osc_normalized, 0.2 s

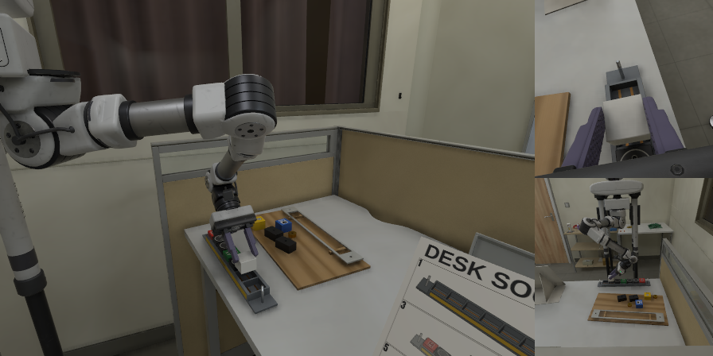R 586 -61 85, -1 -75 -66, -100 2 0, 41. Base. Camera 326 -648 480, 46 84 -29, 87 -49 -1

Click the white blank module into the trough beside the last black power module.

[0.001, -0.009, -0.047, 0.000, 0.000, 0.014, 0.40, 0.000, 0.000, 0.000]
